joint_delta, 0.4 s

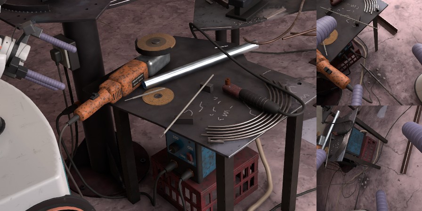R joints 143 64 17 96 18 -44 98, 681 -331 737, 50 74 -44, 82 -57 -2, 116. L joints 154 14 -77 139 105 -101 54, 324 462 727, 73 -41 -54, -43 -90 10, 116. Torso joints 411. Camera -13 -632 1377, 39 72 -57, 85 -53 -8

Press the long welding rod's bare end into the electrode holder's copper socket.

R503501498500499498502500 L413477648512531568525464
